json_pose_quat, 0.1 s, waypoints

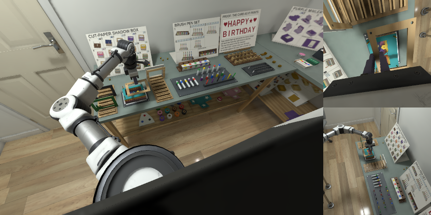R 826 -56 112, 6 -4 -100, -100 2 -6, 15. Base. Camera 238 -24 637, 54 -19 -82, -33 -94 0
{"arm": {"position": [0.826, -0.056, 0.112], "rotation": [0.008, -0.700, 0.714, -0.032], "gripper": 0.015}, "base": [0.000, 0.000, 0.000]}

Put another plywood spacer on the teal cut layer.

{"arm": {"position": [0.824, -0.049, 0.107], "rotation": [0.000, -0.701, 0.713, -0.011], "gripper": 0.000}, "base": [0.000, 0.000, 0.001]}
